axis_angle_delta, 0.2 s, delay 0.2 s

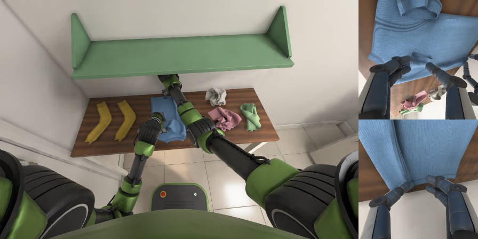R 708 66 845, 20 30 -93, -22 94 26, 30, tips 0 -24 145, 12 23 147, -12 22 147. L 482 86 861, 37 -20 -91, 93 11 36, 29, tips 0 24 145, 12 -23 147, -12 -22 147. Base. Camera 102 1 1531, 52 0 -85, 0 -100 0

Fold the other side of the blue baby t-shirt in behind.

right position: -1.2 -0.2 1.8; rotation: 0.19 -0.78 0.60 4.3; gripper: 3.0; thumb: 0.0 -0.1 0.0; index: 0.0 0.0 0.0; middle: 0.0 0.0 0.0
left position: -0.3 1.3 1.6; rotation: 0.71 0.71 -0.02 3.8; gripper: 2.9; thumb: 0.0 0.0 0.0; index: 0.0 -0.1 0.0; middle: 0.0 0.0 0.0
